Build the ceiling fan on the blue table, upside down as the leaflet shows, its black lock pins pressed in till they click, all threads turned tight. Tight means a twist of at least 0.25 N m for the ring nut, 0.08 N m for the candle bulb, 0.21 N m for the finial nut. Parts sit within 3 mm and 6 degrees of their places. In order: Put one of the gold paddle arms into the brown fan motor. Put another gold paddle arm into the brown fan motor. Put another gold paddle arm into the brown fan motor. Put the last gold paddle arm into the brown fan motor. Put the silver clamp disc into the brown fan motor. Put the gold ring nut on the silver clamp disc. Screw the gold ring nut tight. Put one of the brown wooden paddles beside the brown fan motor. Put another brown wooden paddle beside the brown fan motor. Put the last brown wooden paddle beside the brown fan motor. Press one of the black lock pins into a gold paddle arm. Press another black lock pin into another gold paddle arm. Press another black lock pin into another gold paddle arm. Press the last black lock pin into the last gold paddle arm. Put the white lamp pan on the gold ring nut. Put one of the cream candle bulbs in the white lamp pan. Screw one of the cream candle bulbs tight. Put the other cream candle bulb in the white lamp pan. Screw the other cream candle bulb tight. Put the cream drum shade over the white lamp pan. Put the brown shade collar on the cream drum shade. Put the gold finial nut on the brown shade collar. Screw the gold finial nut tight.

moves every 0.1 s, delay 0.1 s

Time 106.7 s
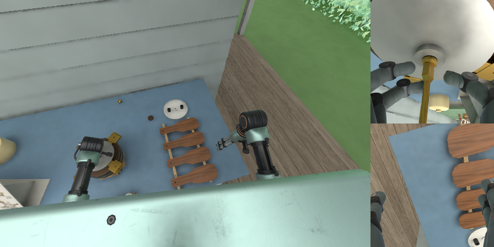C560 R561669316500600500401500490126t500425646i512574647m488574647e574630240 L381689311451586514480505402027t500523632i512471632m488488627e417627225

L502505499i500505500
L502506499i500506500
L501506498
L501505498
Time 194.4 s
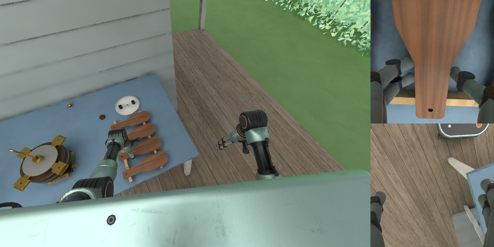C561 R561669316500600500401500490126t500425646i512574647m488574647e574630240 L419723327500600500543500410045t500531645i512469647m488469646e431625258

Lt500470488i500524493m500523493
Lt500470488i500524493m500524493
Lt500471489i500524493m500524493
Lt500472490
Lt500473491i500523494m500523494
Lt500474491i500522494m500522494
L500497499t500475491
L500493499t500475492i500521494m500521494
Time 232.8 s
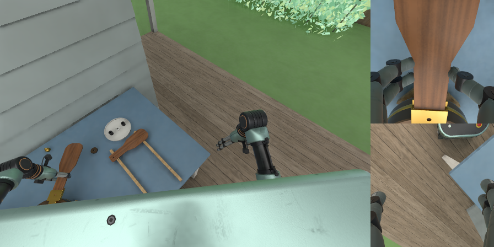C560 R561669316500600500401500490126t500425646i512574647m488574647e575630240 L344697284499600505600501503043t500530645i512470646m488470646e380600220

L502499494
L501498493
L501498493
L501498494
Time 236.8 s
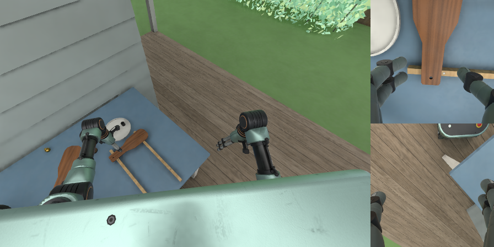C561 R561669316500600500401500490126t500425646i512574647m488574647e574630239 L401703330500600500572500430070t500544645i512457647m488457646e419624255

L502500500
hold
hold
hold
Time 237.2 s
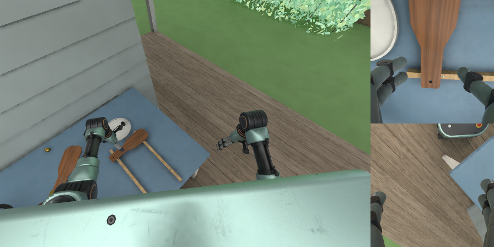C560 R561669316500600500401500490126t500425646i512574647m488574647e575630240 L402704330499600500572500430070t500544645i512457647m488457646e420624256

hold
hold
L499499499
hold
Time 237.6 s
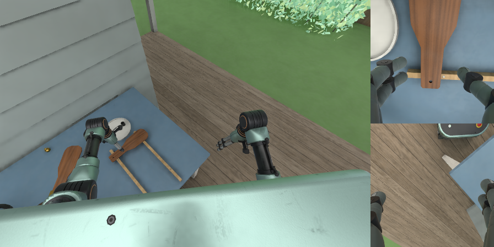C561 R561669316500600500401500490126t500425646i512574647m488574647e574630240 L402704330499600500572500430070t500544645i512457647m488457646e420624256

hold
hold
L501508499
L501519499
L501527499500500499500
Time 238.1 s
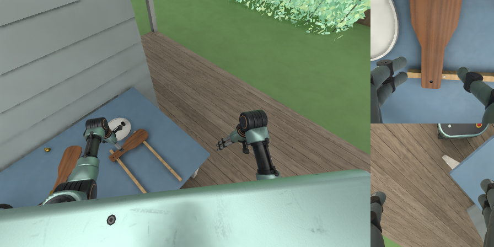C561 R561669316500600500401500490126t500425646i512574647m488574647e574630240 L402707330499600500572500430070t500544645i512457647m488457646e421623257

L501530500
L501528500
L501524500
L500516499
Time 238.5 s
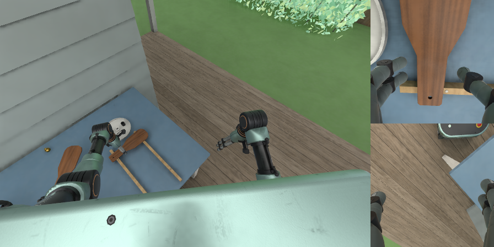C561 R561669316500600500401500490126t500425646i512574647m488574647e574630240 L402719330501600500572499430070t500544645i512457647m488457646e422620266

L500509498
L500503498
hold
L500499500
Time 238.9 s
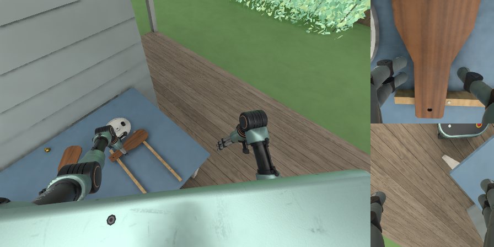C561 R561669316500600500401500490126t500425646i512574647m488574647e574630240 L402723330500600500572500430070t500544645i512457647m488457646e422619268

hold
hold
Lt500495500i500504500m500504500
Lt500488500i500512500m500512500
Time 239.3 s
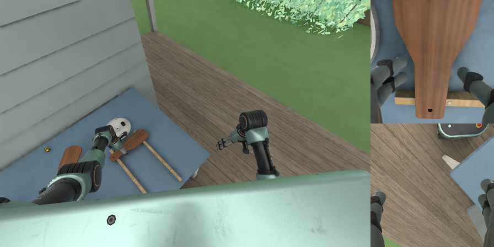C561 R561669316500600500401500490126t500425646i512574647m488574647e574630240 L402723331500600500572500430069t500544645i512458647m488457646e422619269

Lt500488500i500512500m500512500
Lt500489500i500511500m500512500
Lt500492499i500506499m500506499
Lt500481494i500515496m500514496
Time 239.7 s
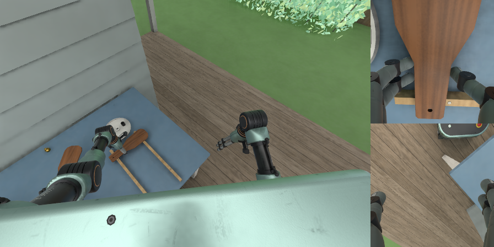C561 R561669316500600500401500490126t500425646i512574647m488574647e574630240 L402723331500600500572500430046t500532646i512469647m488469647e422619269

Lt500469488i500524493m500523493
Lt500469488i500524493m500523493
Lm500524493
Lt500471489m500523493
Lt500472490i500523493m500522494
Lt500473491i500522494
L501496499t500474491m500521495
L501493498
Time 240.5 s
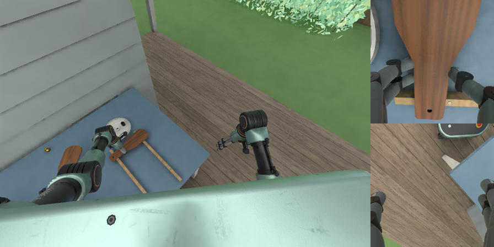C561 R561669316500600500401500490126t500425646i512574647m488574647e574630240 L402723331500600500572500430043t500530645i512470646m488470646e422619268

L500488498i500521494
L500483499
L500474499500501500500t500475491
L500466497500503499500t500475492m500520495
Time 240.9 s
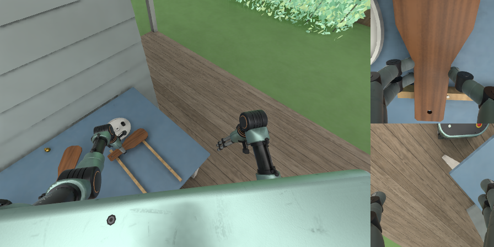C561 R561669316500600500401500490126t500425646i512574647m488574647e574630240 L402718330500600500571500430043t500530645i512470646m488470646e422622262

L501461492500511497500
L502458485500521494500
L503460476501530493500
L505463470501536492500
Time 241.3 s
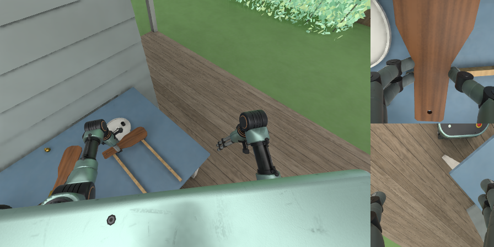C561 R561669316500600500401500490126t500425646i512574647m488574647e574630240 L403701326505600500554497416043t500530645i512470646m488470646e416625248

L507465465501539493500
L508468465501538494500
L509468464502540495500
L509468466502539496500
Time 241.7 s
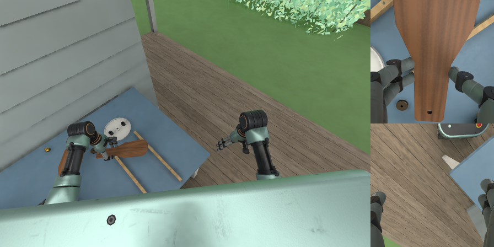C560 R561669316500600500401500490126t500425646i512574647m488574647e575630240 L406686311513599496499497400043t500530645i512470646m488470646e407623233

L509469466501539496500
L509469466501539497500
L510471467501538498500
L510474470500534498500
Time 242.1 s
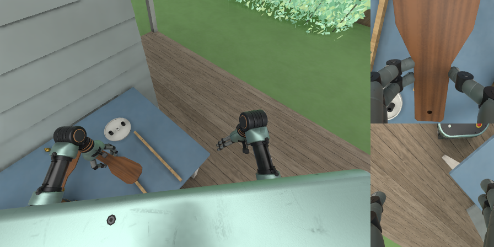C560 R561669316500600500401500490126t500425646i512574647m488574647e574630240 L410672297513599491443500418043t500530645i512470646m488470646e399617221

L507479476500528498500
L505486484500519499500
L503492491499510499500
hold
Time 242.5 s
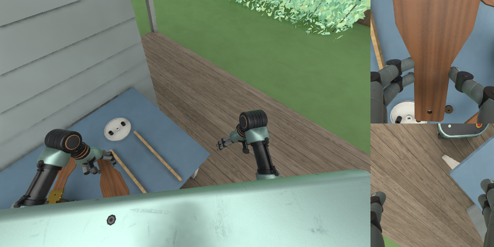C560 R561669316500600500401500490126t500425646i512574647m488574647e574630240 L413665288511599487417502444043t500530645i512470646m488470646e394613217

L500499500500500500500
L501499500500500500500
L501499499
B500500501
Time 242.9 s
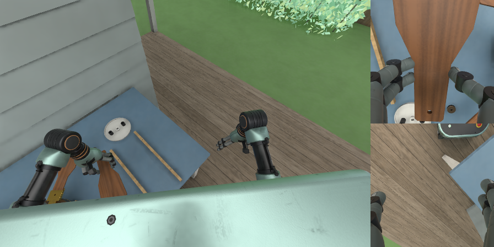C561 R561669316500600500401500490126t500425646i512574647m488574647e574630240 L413665288511599487417502445043t500530645i512470646m488470646e394613217

B499502507
B498505520
B496509535
B494512548
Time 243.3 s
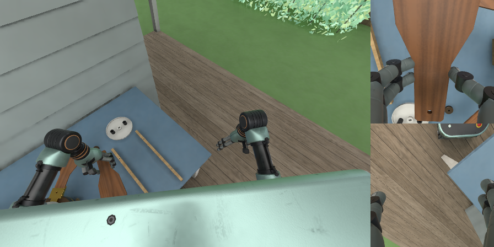C561 R561669316500600500401500490126t500425646i512574647m488574647e572630240 L412664287510599487417501445043t500530645i512470646m488470646e392613214

B493515558
B492516565
B491517570
B490518573
